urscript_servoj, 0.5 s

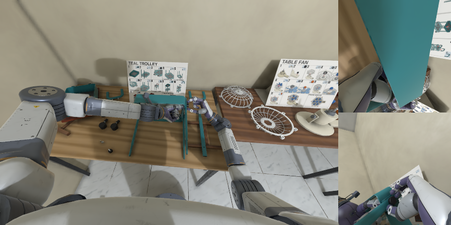R joints 18 11 -7 74 128 -58 -45, 583 -70 161, -1 100 0, 78 1 62, 25, tips 15 27 124, 24 67 125, 7 67 125, -10 40 66, -21 39 59. L joints 82 37 -109 109 23 -26 -133, 567 -27 155, 47 -88 3, -22 -9 97, 0, tips 16 -39 124, 17 -52 126, 6 -45 64, -10 -42 57, -22 -41 52. Torso joints 629. Base. Head 5 49. Camera 128 6 618, 65 5 -76, 8 -100 0
servoj([0.3172, 0.1834, -0.1304, 1.2928, 2.2258, -1.0181, -0.7891]) # right
rq_move(187) # right
set_thumb([0.015, 0.027, 0.124]) # right
set_index([0.024, 0.067, 0.125]) # right
set_middle([0.007, 0.067, 0.125]) # right
set_ring([-0.010, 0.040, 0.066]) # right
set_little([-0.021, 0.039, 0.059]) # right
servoj([1.4277, 0.6441, -1.9056, 1.9103, 0.3975, -0.4494, -2.3235]) # left
rq_move(255) # left
set_thumb([0.016, -0.039, 0.124]) # left
set_index([0.017, -0.052, 0.126]) # left
set_middle([0.006, -0.045, 0.064]) # left
set_ring([-0.010, -0.042, 0.057]) # left
set_little([-0.022, -0.041, 0.052]) # left
set_torso([0.629])
set_base([0.000, 0.000, 0.0000])
set_head([0.0816, 0.8588])

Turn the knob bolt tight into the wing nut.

servoj([0.3179, 0.1826, -0.1318, 1.2922, 2.2249, -1.0180, -0.7887]) # right
rq_move(213) # right
set_thumb([0.015, 0.032, 0.124]) # right
set_index([0.024, 0.062, 0.125]) # right
set_middle([0.006, 0.062, 0.125]) # right
set_little([-0.021, 0.039, 0.060]) # right
set_thumb([0.017, -0.051, 0.120]) # left
set_index([0.019, -0.040, 0.121]) # left
set_middle([0.006, -0.044, 0.064]) # left
set_little([-0.022, -0.042, 0.051]) # left
set_head([0.0829, 0.8592])
